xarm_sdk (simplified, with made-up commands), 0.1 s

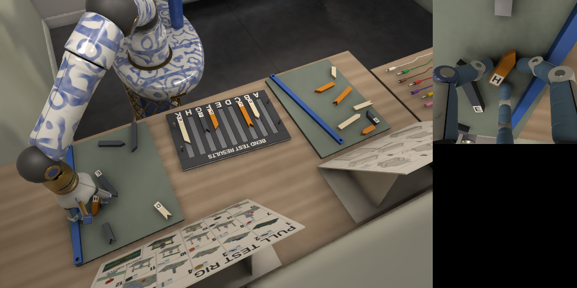R 507 -318 28, 1 3 -100, -33 -94 -3, 37, tips 0 -27 147, 23 13 146, -23 14 147. Base. Camera 846 -123 751, -44 23 -87, 42 91 3
arm.set_servo_cartesian([507.1, -317.8, 27.6, -178.5, 0.2, -19.2])
arm.set_gripper_position(224)
arm.move_thumb(0.0, -27.0, 146.8)
arm.move_index(22.9, 13.1, 146.4)
arm.move_middle(-23.0, 13.6, 147.0)
base.move(0.0, 0.0, 0.0)

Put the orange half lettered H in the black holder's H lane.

arm.set_servo_cartesian([507.2, -317.8, 28.2, -178.4, 0.2, -19.2])
arm.set_gripper_position(107)
arm.move_thumb(0.0, -18.1, 146.9)
arm.move_index(16.4, 9.7, 146.4)
arm.move_middle(-15.3, 9.0, 146.0)
base.move(-0.1, -0.1, 0.0)
